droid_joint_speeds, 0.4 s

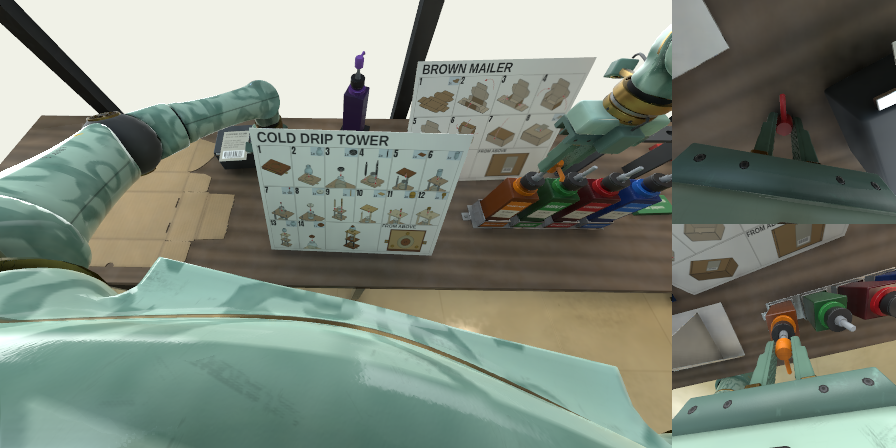R joints 87 56 -77 94 124 -118 -114, 502 -336 223, 0 -1 -100, 17 -98 1, 21. L joints 67 34 -78 61 97 -89 27, 560 294 12, 0 0 -100, 44 90 0, 21. Torso joints 353. Base. Camera 120 14 567, 42 10 -90, 22 -97 0

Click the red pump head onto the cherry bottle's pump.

[-0.03, 0.00, 0.01, -0.01, -0.04, 0.03, -0.02, 0.90, 0.00, 0.00, 0.00, 0.00, 0.00, 0.00, 0.00, 0.90, 0.000, 0.000, 0.000, 0.000]
